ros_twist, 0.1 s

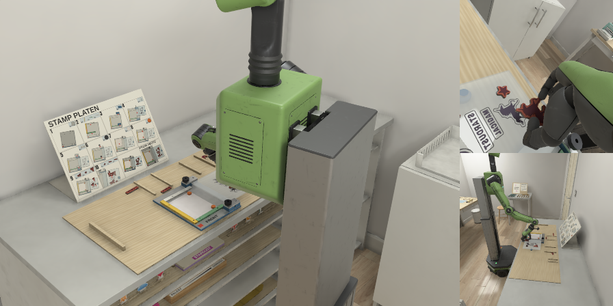R 388 -467 53, -1 -3 -100, -95 -32 2, 20, tips 17 22 107, 17 70 108, 6 43 68, -10 41 60. Base. Camera -420 885 1067, 46 -74 -49, -85 -53 2

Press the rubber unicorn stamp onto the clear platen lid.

twist: {linear: {x: 0.000, y: 0.000, z: 0.000}, angular: {x: 0.00, y: 0.00, z: 0.00}}
gripper: {position: 0.017}
thumb: {thumb_x: 0.000, thumb_y: 0.000, thumb_z: 0.000}
index: {index_x: 0.000, index_y: 0.000, index_z: 0.000}
middle: {middle_x: 0.000, middle_y: 0.000, middle_z: 0.000}
ring: {ring_x: 0.000, ring_y: 0.000, ring_z: 0.000}
cmd_vel: {linear: {x: 0.000, y: 0.000}, angular: {z: 0.01}}
